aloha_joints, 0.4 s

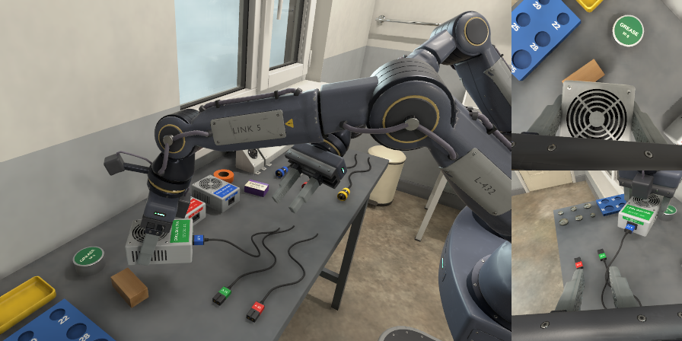R joints -31 54 14 83 33 16 107, 478 277 161, 19 80 -57, 97 -23 0, 32. L joints 10 50 -16 50 -16 57 26, 657 463 98, 25 21 -95, 65 -76 0, 75. Torso joints 437. Camera 265 759 508, 45 -75 -48, -84 -54 6
[0.180, 0.869, -0.277, 0.878, -0.271, 0.987, 0.446, 0.68, -0.534, 0.945, 0.247, 1.456, 0.575, 0.273, 1.869, 0.29, 0.437]

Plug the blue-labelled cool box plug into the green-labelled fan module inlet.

[0.225, 0.952, -0.154, 0.712, -0.254, 1.049, 0.120, 0.53, -0.536, 0.945, 0.245, 1.455, 0.574, 0.276, 1.870, 0.29, 0.437]
